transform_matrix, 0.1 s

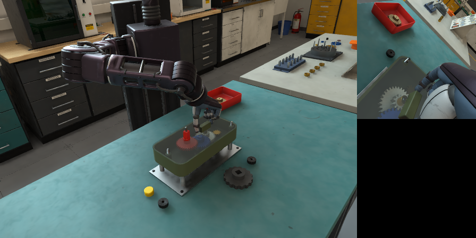R 450 14 115, 2 -3 -100, -38 92 -4, 33, tips 12 8 105, 13 70 105, 6 37 55, -9 35 48, -18 34 44. Camera 1030 -274 518, -81 29 -51, 37 93 -6
matrix: -0.924 -0.381 0.024 0.450 -0.382 0.924 -0.031 0.014 -0.011 -0.038 -0.999 0.115; gripper: 0.033; thumb: 0.012 0.008 0.105; index: 0.013 0.070 0.105; middle: 0.006 0.037 0.055; ring: -0.009 0.035 0.048; little: -0.018 0.034 0.044

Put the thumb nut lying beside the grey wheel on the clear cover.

matrix: -0.924 -0.381 0.024 0.450 -0.382 0.924 -0.031 0.015 -0.010 -0.038 -0.999 0.138; middle: 0.006 0.036 0.061; ring: -0.009 0.034 0.051; little: -0.018 0.033 0.047
